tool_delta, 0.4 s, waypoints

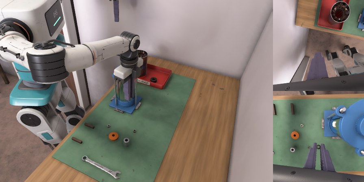R -19 580 639, 0 100 0, 58 0 82, 12. L -104 435 1139, 0 100 0, -9 0 -100, 0. Base. Camera 737, 2 65 76, 100 -2 0

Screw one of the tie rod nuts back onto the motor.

R512543423500500475488 L500500500 B500500500
